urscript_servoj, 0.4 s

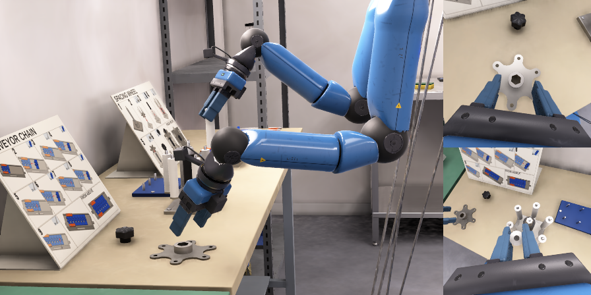R joints -11 9 121 13 -93 164, 552 -76 249, 53 33 -78, 53 -85 0, 22. L joints 22 0 99 29 -78 126, 524 283 70, 50 -30 -81, -51 -86 0, 61. Torso joints 796. Base. Camera 145 1692 517, 20 -96 -19, -98 -20 -5
servoj([-0.1854, 0.1527, 2.1169, 0.2296, -1.6209, 2.8567]) # right
rq_move(195) # right
servoj([0.3874, 0.0051, 1.7260, 0.5008, -1.3539, 2.2020]) # left
rq_move(91) # left
set_torso([0.796])
set_base([0.000, 0.000, 0.0000])

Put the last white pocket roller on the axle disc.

servoj([-0.1859, 0.1134, 2.0729, 0.2289, -1.5400, 2.8383]) # right
rq_move(228) # right
set_base([0.000, 0.000, 0.0001])
